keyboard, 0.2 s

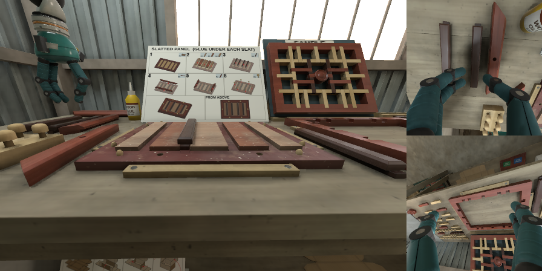R 428 -108 87, 24 94 24, -95 17 26, 126, tips 0 -75 146, 12 74 147, -12 74 147. L -374 9 393, -2 100 0, 100 2 2, 30, tips 0 24 146, 12 -23 147, -12 -23 147. Base. Head 14 17. Camera 94, 0 30 96, 100 0 0

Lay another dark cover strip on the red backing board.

L> a2 f6
